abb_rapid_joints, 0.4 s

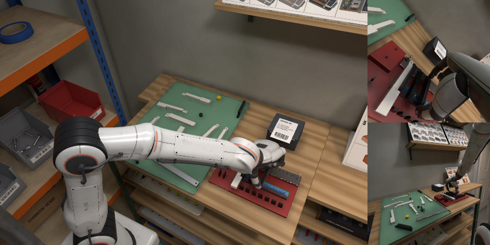R joints 46 7 116 38 28 -91, 514 -371 939, 4 -24 -97, 100 -6 6, 60, tips 21 11 176, 21 121 178, 9 64 89, -14 60 80, -31 60 72. Torso joints 443. Base. Camera -86 -450 1801, 58 38 -71, 47 -88 -9
MoveAbsJ [46.1,6.6,116.3,38.2,28.3,-90.7], vmax, fine, tool0;
g_MoveTo 60.0;
Set_thumb [20.7,11.1,176.5];
Set_index [20.9,121.0,178.2];
Set_middle [8.8,63.9,89.4];
Set_ring [-14.0,60.3,79.7];
Set_little [-31.2,59.6,72.0];
Set_torso [443.1];
Set_base [0.0,0.0,0.0];

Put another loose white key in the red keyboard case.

MoveAbsJ [46.0,4.3,113.8,30.5,32.5,-84.3], vmax, fine, tool0;
g_MoveTo 65.2;
Set_thumb [21.6,7.8,176.5];
Set_index [21.0,125.6,178.2];
Set_middle [8.8,62.4,103.1];
Set_ring [-13.9,57.8,90.9];
Set_little [-30.5,56.5,80.3];
Set_base [-0.1,-0.1,0.0];
